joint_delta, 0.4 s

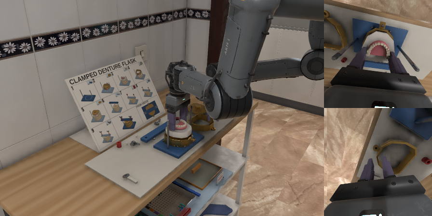R joints -13 -2 -10 93 24 -80 39, 339 -199 52, 0 0 -100, 81 59 0, 27. L joints 5 -3 -35 80 -5 -87 40, 387 -1 94, 0 0 -100, 0 100 0, 64. Torso joints 696. Base. Camera -168 791 633, 56 -70 -44, -78 -62 -1

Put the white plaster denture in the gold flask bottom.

R502493508481497522501500 L501500500494499505497490 B500500500
